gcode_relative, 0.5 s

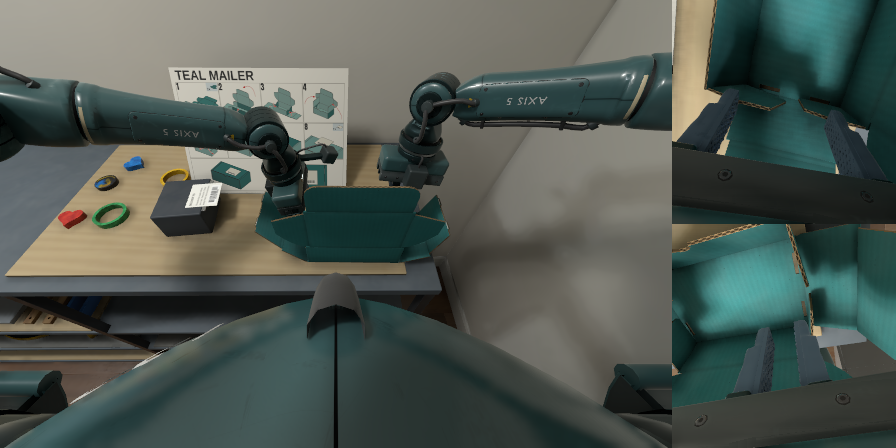R 451 -123 128, -10 10 -99, -2 -99 -10, 20. L 461 64 91, 6 -22 -97, -100 -1 -6, 79. Base. Head 0 52. Camera 103 1 510, 62 0 -79, 0 -100 0

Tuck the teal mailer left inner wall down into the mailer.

T1 G91 G1 X5.2 Y-124.5 Z0.0 A19.3 B-4.8 C-2.0 S20.1
T2 G91 G1 X-9.0 Y-0.7 Z-2.0 A-0.3 B5.1 C-0.6 S60.9
